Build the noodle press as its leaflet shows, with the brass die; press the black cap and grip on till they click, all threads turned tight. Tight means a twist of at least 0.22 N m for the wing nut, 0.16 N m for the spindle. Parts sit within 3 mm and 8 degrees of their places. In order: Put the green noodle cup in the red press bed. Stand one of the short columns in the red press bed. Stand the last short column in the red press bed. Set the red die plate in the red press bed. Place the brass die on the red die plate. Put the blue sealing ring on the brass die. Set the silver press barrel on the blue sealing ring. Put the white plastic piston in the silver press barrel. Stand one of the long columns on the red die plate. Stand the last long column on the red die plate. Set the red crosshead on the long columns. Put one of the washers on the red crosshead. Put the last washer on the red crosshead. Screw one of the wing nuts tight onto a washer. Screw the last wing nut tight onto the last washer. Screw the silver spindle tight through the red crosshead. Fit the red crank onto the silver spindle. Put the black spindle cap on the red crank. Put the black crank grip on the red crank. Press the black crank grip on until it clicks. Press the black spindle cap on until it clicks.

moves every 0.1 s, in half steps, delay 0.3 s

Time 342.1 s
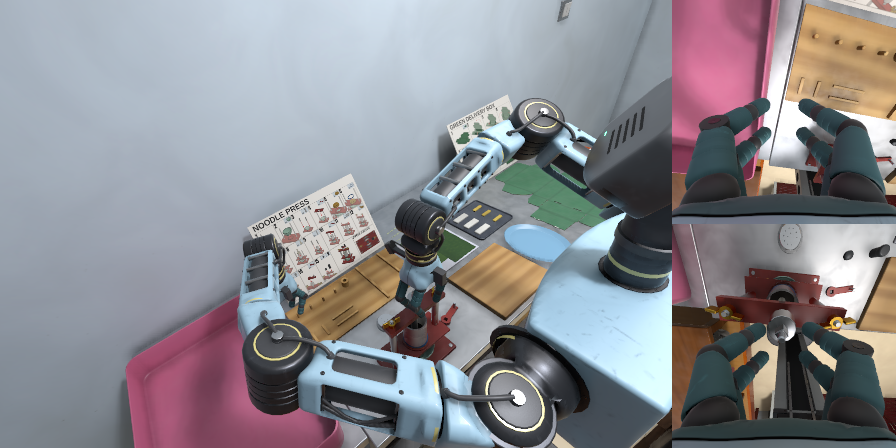C537 R523647364500600500561500579037t518474631i519526631m481526631r481474631e586579407 L440667379500600500569500572028t518522631i519478631m481477631r481523631e465600307

R501500522500360500500e502532519
R497498520500358500500e499532516
R493498520500358500500
R489498516500358500500
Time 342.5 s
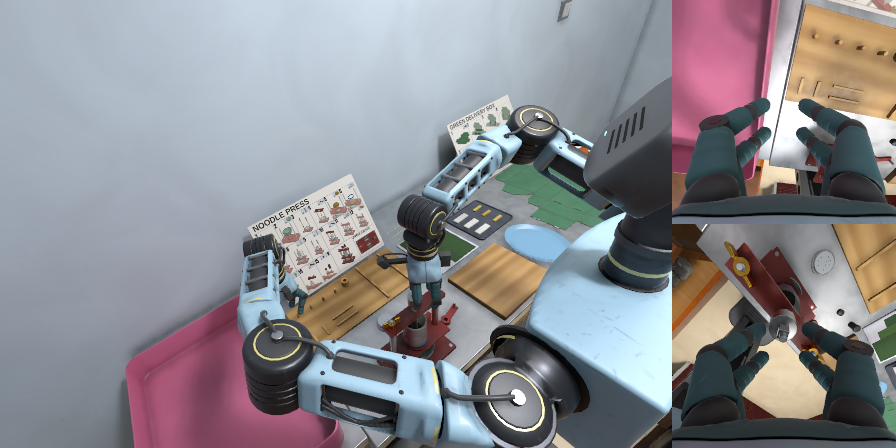C537 R524647368500600500484500599037t518474631i519526631m481526631r481474631e587584411 L440667379500600500569500572028t518522631i519478631m481477631r481523631e465600307

R485500514500360500500
R484500509500360500500
R482500506500360500500
R484500502500382500500t501504501i500495500m500494500r500505500
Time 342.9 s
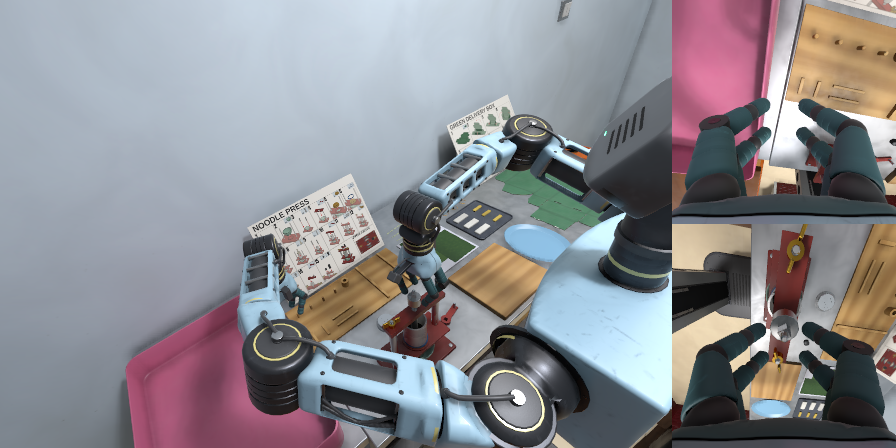C537 R522647371500600500417500556037t518474631i519526631m481526631r481474631e586589413 L440667379500600500569500572028t518522631i519478631m481477631r481523631e465600307

R490500500501424502500
R497500500501464502500t500504500i500495500m500494500r500505500
R502498499501488502500t500505500i500495500m500496500r500505500
Rt500504499i500495499m500494498r500505499
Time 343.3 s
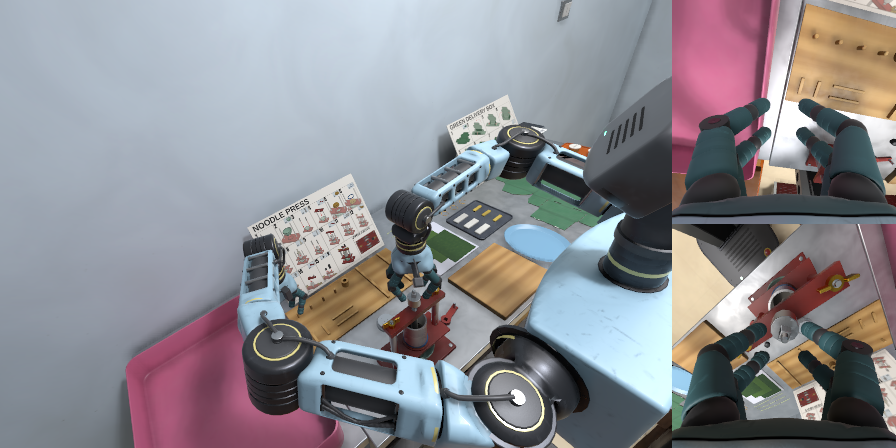C537 R519647372500600500400500490031t519477631i519523631m481522631r481477631e584593412 L440667379500600500569500572028t518522631i519478631m481477631r481523631e465600307

R504498499t500513495i500480492m500480491r500519492
Rt500522489i500466482m500468482r500531483
Ri500466482
R504498499500508500500t500519492i500469485m500485492r500516492
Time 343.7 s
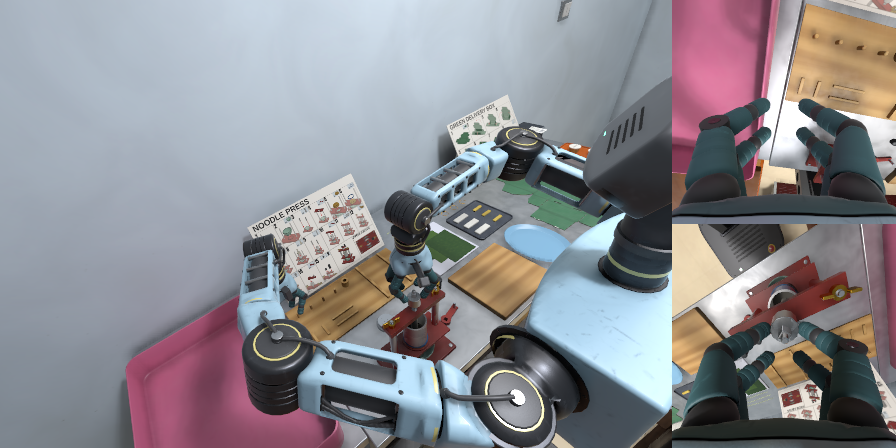C537 R519647372500600501401500485025t519480631i519521631m481513629r481485630e584594412 L440667379500600500569500572028t518522631i519478631m481477631r481523631e465600307

R512498499500548500500t500518494i500471487m500487494r500513494e504486499
R519498498500596500500t500517494m500488494
R524498495500632500500i500473488m500488494r500512494
R526498491500646500500t500515494i500476490m500491495r500510495
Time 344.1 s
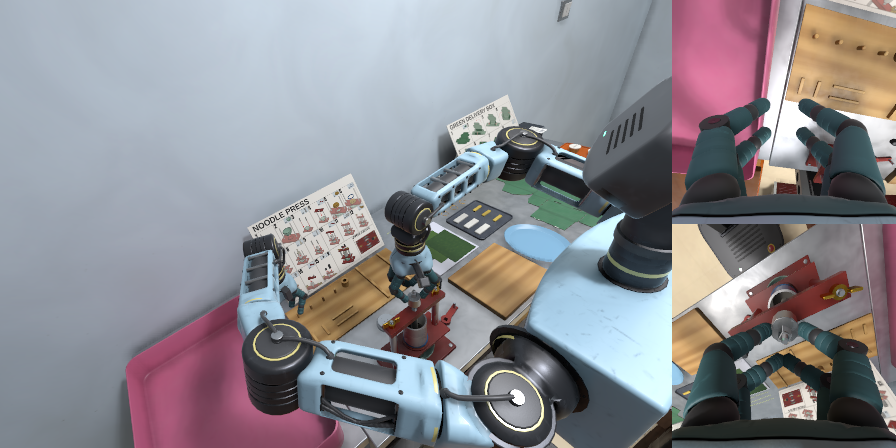C537 R519647372500600501400500492023t519481630i519521631m481504626r481494626e584593412 L440667379500600500569500572028t518522631i519478631m481477631r481523631e465600307

R525498486498650501500t500513496i500478492m500493497r500507497
R520498483498652501500t500511496i500480493m500495498r500505498e508470494
R517498480500654500500t500511497i500481494m500496499r500504499e503468488
R512498479500654500500t500510497i500483494m500497499r500503499e501462482
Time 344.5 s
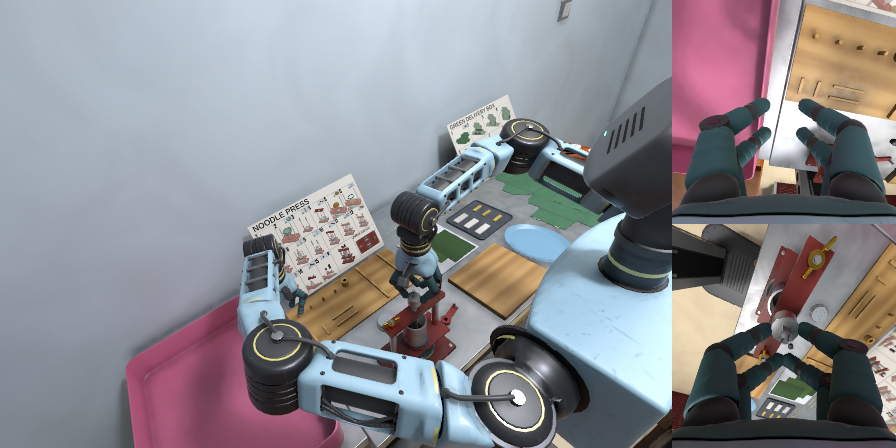C537 R522647370500600501424500565024t519481630i519521631m481505626r481493627e586589412 L440667379500600500569500572028t518522631i519478631m481477631r481523631e465600307

R508498477500652500500t500509497i500484495m500498499r500502499
R503500478500652500500t500508498i500487496m500501500r500500499
R499500478500652500500t500508498i500488496m500502500r500499500
R493500480500652500500t500507498i500489497m500502501r500499501
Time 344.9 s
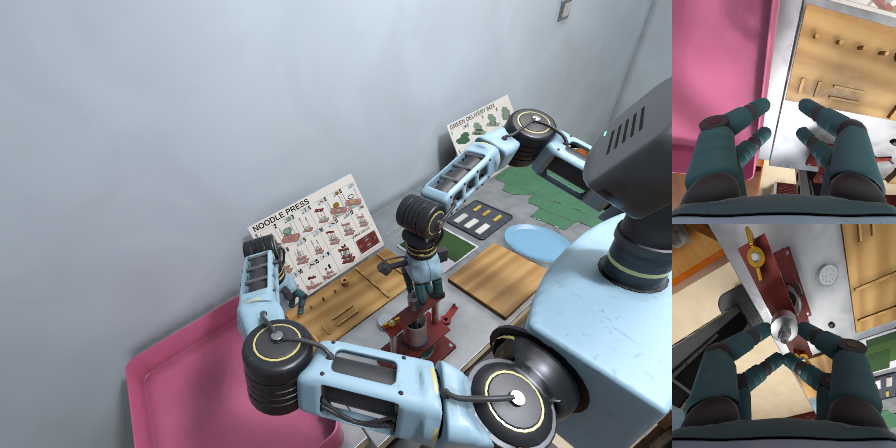C537 R524647367500600500501500600024t519480631i519520631m481505627r481492627e587583410 L440667379500600500569500572028t518522631i519478631m481477631r481523631e465600307

R490500483500652500500r500499501e488466464
R485500486500652500500t500509497m500500501
R483500490500652500500i500489496m500499499r500501499
R482500496500654500500
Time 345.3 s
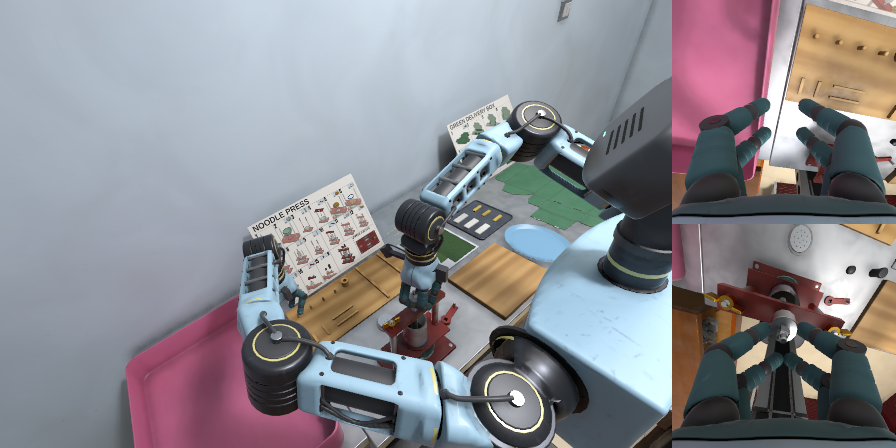C537 R522648363501600500577500563025t519479631i519520631m481508628r481491628e585578405 L440667379500600500569500572028t518522631i519478631m481477631r481523631e465600307

R481500502500654500500
R482498506500654500500t500511497i500487496m500497499r500503499
R484498512500652500500t500514496i500484494m500494498r500506498e493470458
R488500517500652500500t500515495i500482493m500493497r500507497
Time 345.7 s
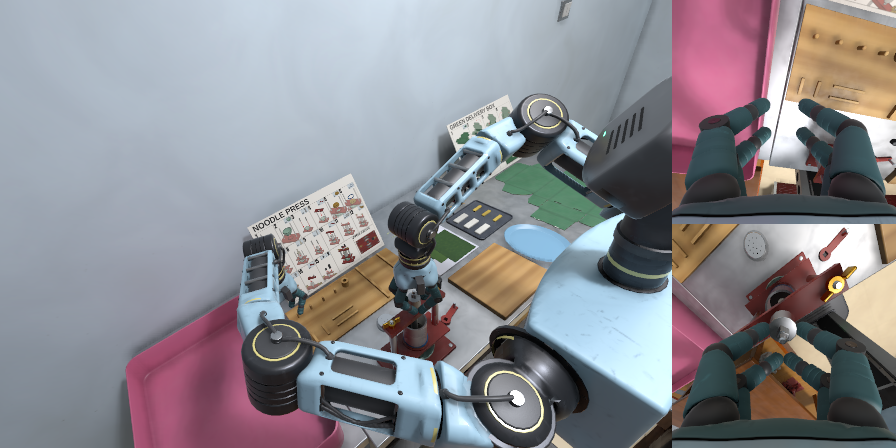C537 R518648362500600499598500481025t518479631i519519631m481507627r481492627e583573399 L440667379500600500569500572028t518522631i519478631m481477631r481523631e465600307

R492500519502652499500t500514496i500483494r500505498
R496500521502652499500t500512496i500485494m500497498r500503498
R502498523502652499500t501511497i500486495m500498499r500502499
R505498524500652500500t501510497i500488496m500499500r500501500
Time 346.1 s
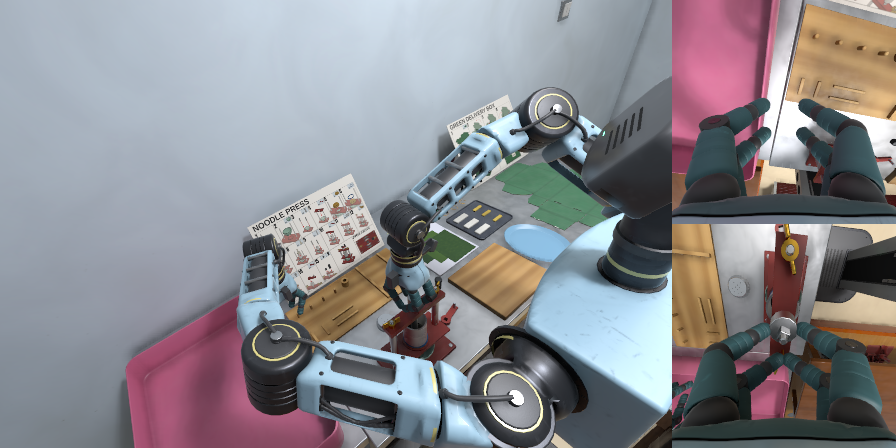C537 R515648365500600499548499412024t518480631i519519631m481505627r481493627e583567392 L440667379500600500569500572028t518522631i519478631m481477631r481523631e465600307

R512498523501652502500m500499500r500501500
R516500521500646500500t500507498i500490497m500499500r500501500
R515498514500606500500t500502500i500496499m500499500r500501500
R510498507500560500500t500498500i500501500m500501500r500499500
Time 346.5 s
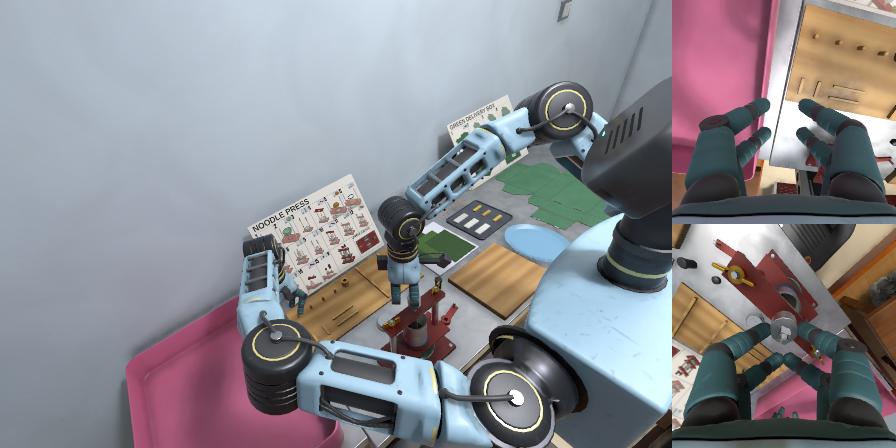C537 R515648369500600500463500407024t518480631i519521631m481506627r481492628e584563386 L440667379500600500569500572028t518522631i519478631m481477631r481523631e465600307

Rt500496500i500502500m500503500r500497500
Rt500494500i500504500m500505500r500495500
Rt500494500i500505500m500514502r500488502
R502500499500500500500t500498500m500515503r500487503
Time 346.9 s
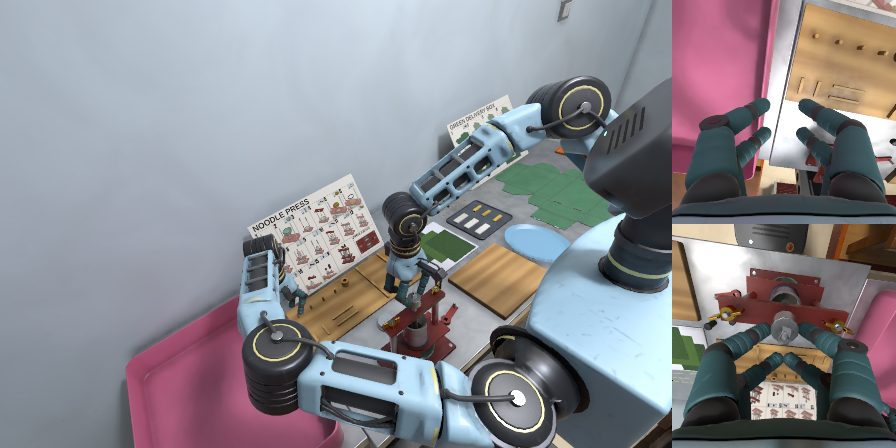C537 R516648371499600500425500434029t518478631i519523631m481507628r481491628e585560382 L441666379500600500569500572028t518522631i519478631m481477631r481523631e465600307

R503500498i500501500m500513503r500489503
Rm500508502r500492502
R502500496500476500500
R497498492500432500500
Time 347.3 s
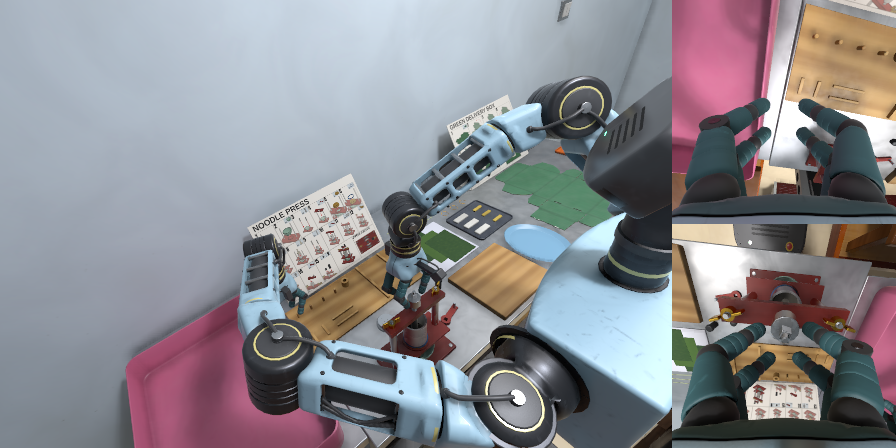C537 R516648371500600500424500434037t518474631i519527631m481521630r481479630e585560382 L440667379500600500569500572028t518522631i519478631m481477631r481523631e465600307

R494500485500392500500m500502500
R493498480500368500500
R497500480500362500500
R500498477500360500500
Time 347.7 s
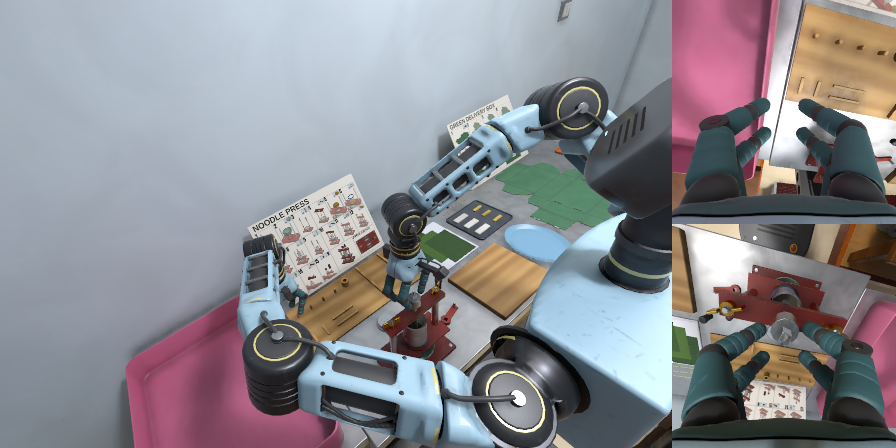C537 R516648369500600500447500415036t518474631i519527631m481525631r481475631e584562385 L440667379500600500569500572028t518522631i519478631m481477631r481523631e465600307

R506498478500360500500
R509498478498358501500
R516500481498358501500e498526531
R518500484498358501500
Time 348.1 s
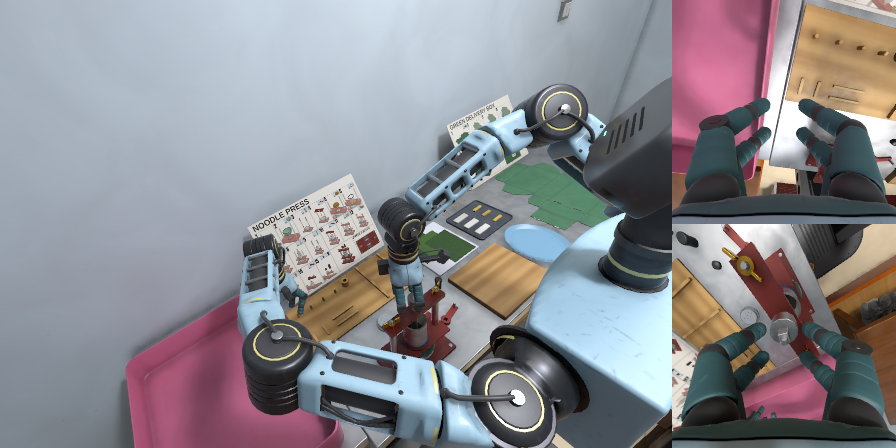C537 R515648366500600500525500403036t518474631i519527631m481526631r481475631e583567391 L440667379500600500569500572028t518522631i519478631m481477631r481523631e465600307

R522498486501360502500
R523498490501360502500
R525498496500360500500
R526500501500358500500
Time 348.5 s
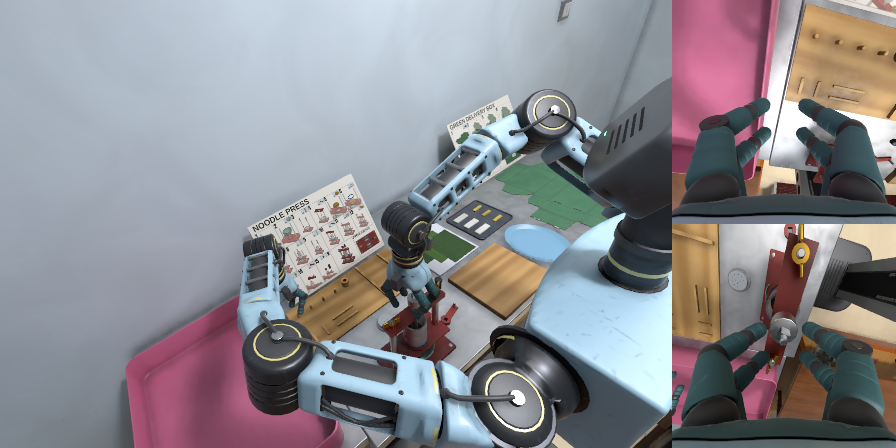C537 R517648363500600500588500452036t518474631i519527631m481526631r481475631e583571396 L440667379500600500569500572028t518522631i519478631m481477631r481523631e465600307

R525500504500358500500
R523500508500358500500e510528533
R521500512500360500500
R518500517500360500500
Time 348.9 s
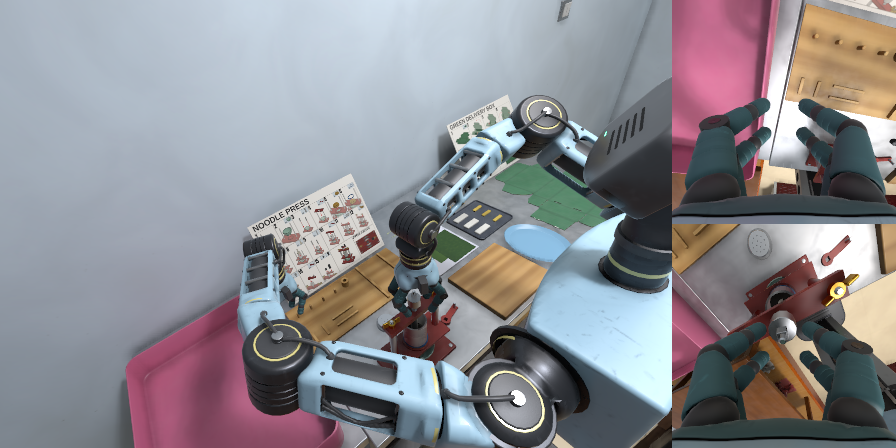C537 R521648363500600500595500531036t518474631i519527631m481526631r481475631e584576403 L440667379500600500569500572028t518522631i519478631m481477631r481523631e465600307

R514498519500358500500
R511498522500358500500
R506498521500358500500
R501500522500360500500e503528518
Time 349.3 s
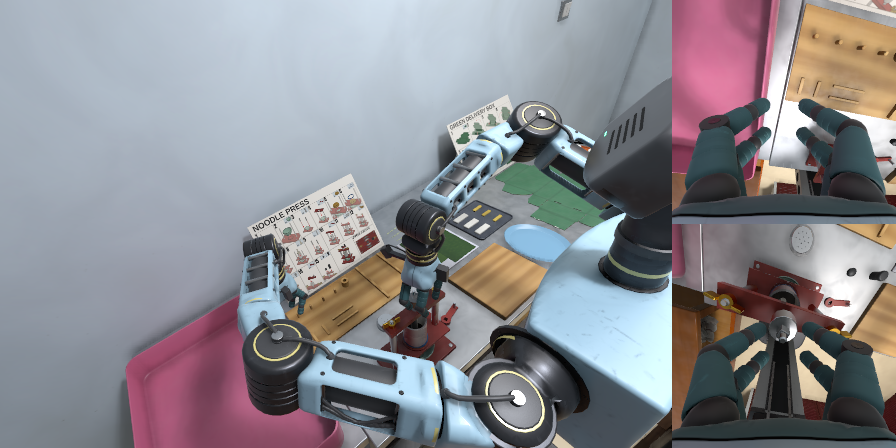C537 R523648365500600500542500591036t518474631i519527631m481526631r481475631e586581408 L440667379500600500569500572028t518522631i519478631m481477631r481523631e465600307

R497500520500360500500
R494500519500358500500
R489500516500358500500
R485500514500358500500
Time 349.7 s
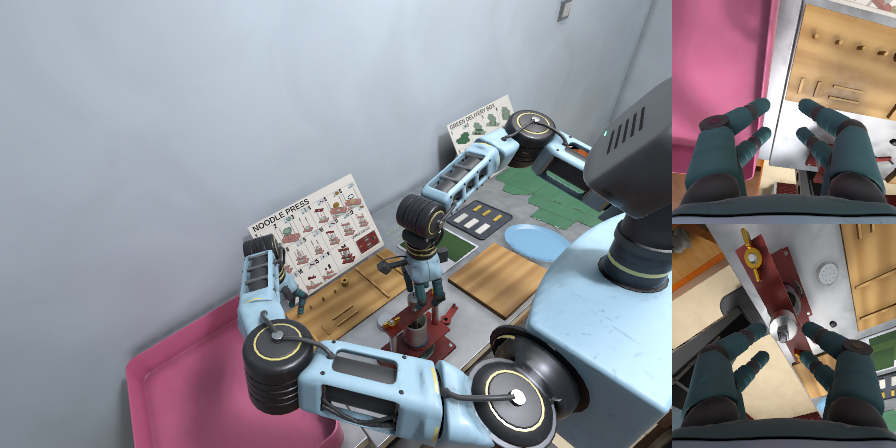C537 R524648369500600500463500593036t518474631i519527631m481526631r481475631e587586412 L440667379500600500569500572028t518522631i519478631m481477631r481523631e465600307

R483500510500358500500
R482498506500358500500
R484500502500382500500t500505500i500494500m500495500r500505500
R490498500501424502500
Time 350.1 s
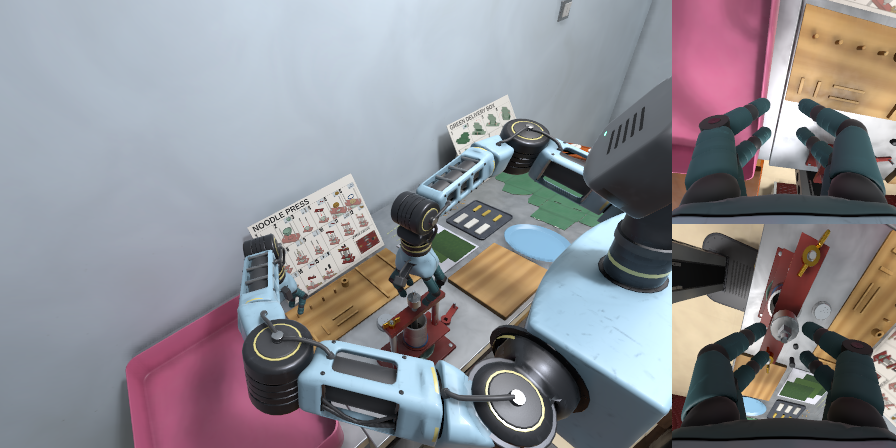C537 R521648371500600500407500536036t518474631i519527631m481526631r481475631e585591413 L440667379500600500569500572028t518522631i519478631m481477631r481523631e465600307

R497500500501464502500t500505500i500494500m500495500r500506500
Rt500504500i500495500m500495500r500504500
Rt500506498i500488496m500490497r500510497
Rt500519492i500469485m500472487r500528486
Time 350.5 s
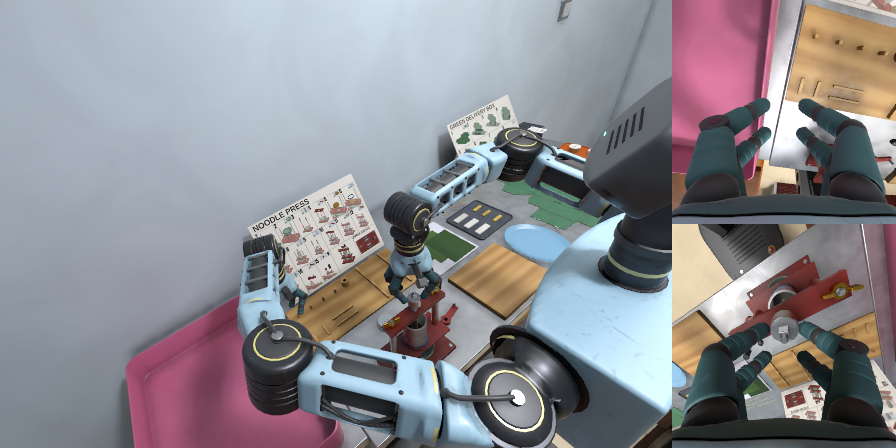C537 R518648372500600500401500484028t518479631i519522632m481522631r481479631e584594412 L440667379500600500569500572028t518522631i519478631m481477631r481523631e465600307

Rt500528485i500457472m500462475r500539474
Rt500524488i500462478m500474484r500526483
R504498499500508500500t500518492i500469484m500488493r500513493
R512498499500548500500t500516494i500472487m500491496r500510495e506486501
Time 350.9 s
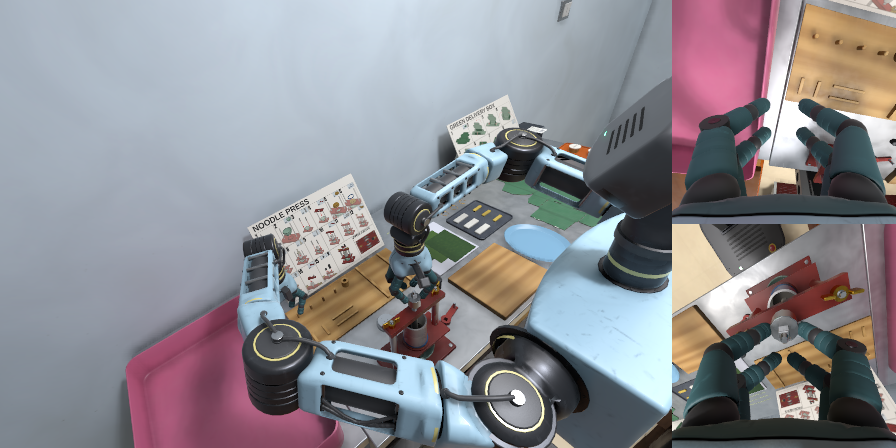C537 R518648372500600501401500483023t518481630i519520631m481506625r481495625e584594412 L440667379500600500569500572028t518522631i519478631m481477631r481523631e465600307

R519498498500596500500t500515494i500474488m500492496r500508496
R524498495500632500500t500514495i500475489m500493497r500508496
R526498491500648500500r500507497
R524498485500652500500i500476490m500493497
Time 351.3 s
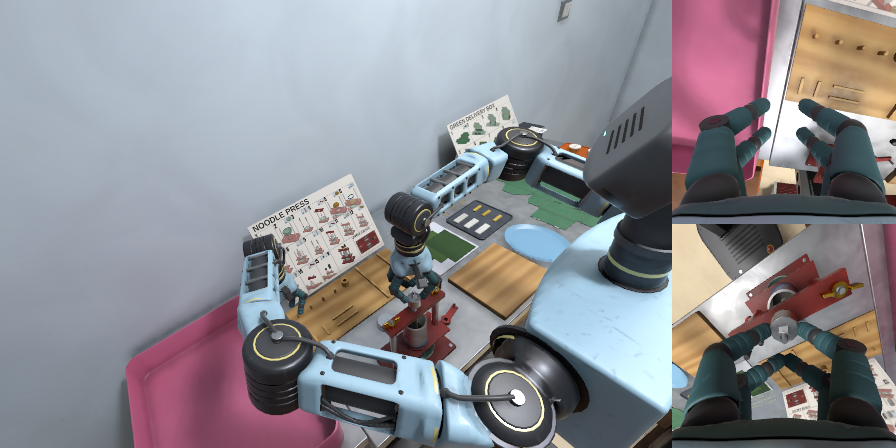C537 R519648372500600501400500505023t518481630i519520631m481506626r481495626e584593412 L440667379500600500569500572028t518522631i519478631m481477631r481523631e465600307

R521498482500654500500t501514495i500477490m500494497r500506497e508470494
R516498478500654500500t501513495e503468488
R510498477498654501500i500478491m500495498e501466484
R505498476498652501500t500512496r500505497e497468480
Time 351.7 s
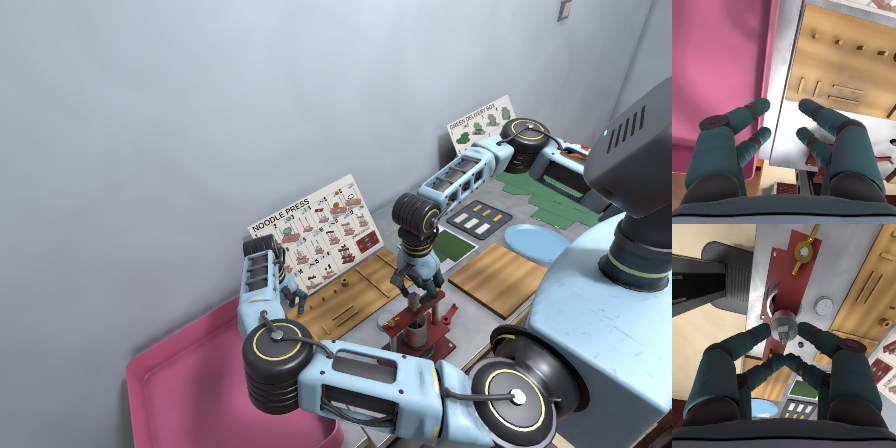C537 R523648370500600501439500579024t518481630i519520631m481507626r481495626e586588412 L440667379500600500569500572028t518522631i519478631m481477631r481523631e465600307

R499498476500652500500e495466476
R495498476500652500500
R490498480500654500500t500514495m500494497r500506497
R487498482501654502500
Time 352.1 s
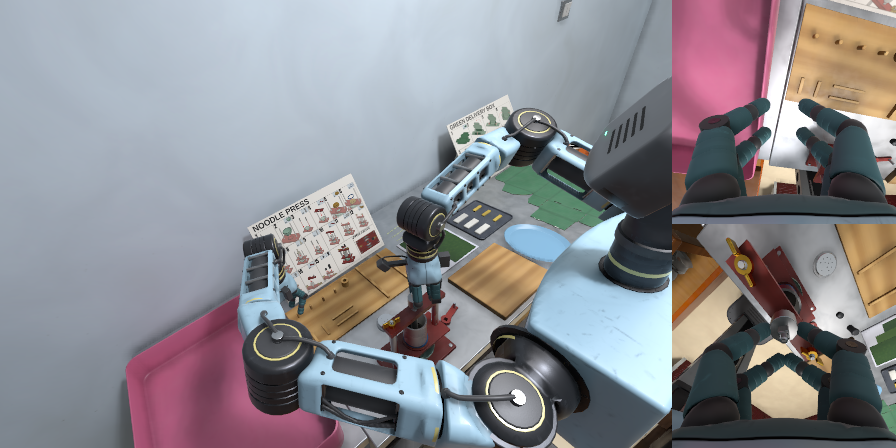C537 R524648366500600500522500598024t519480630i519520631m481507626r481494626e586583409 L441667379500600500569500572028t518522631i519478631m481477631r481523631e465600307

R483498488501654502500
R482498493501652502500e488468461
R480498497500652500500e490468460
R480498503500652500500
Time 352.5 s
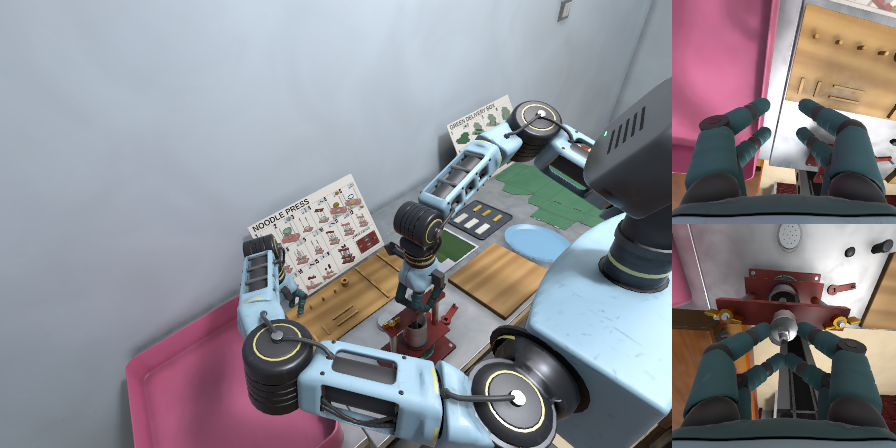C537 R521648363500600500589500545024t518480630i519520631m481507626r481494626e584577404 L440667379500600500569500572028t518522631i519478631m481477631r481523631e465600307

R482498509500654500500
R485498514501654502500
R488498517501654502500
R493498520500652500500
